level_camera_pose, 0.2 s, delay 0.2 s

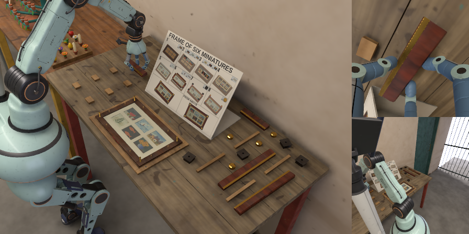R -171 1016 1420, 0 100 0, 78 0 62, 40, tips 0 -30 146, 23 15 146, -23 14 146. Base. Camera 1075, 1 69 72, 100 -1 0
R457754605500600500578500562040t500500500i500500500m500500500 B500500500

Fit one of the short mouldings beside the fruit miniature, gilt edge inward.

R452748587499600500542501591025t500506498i499495499m500495500
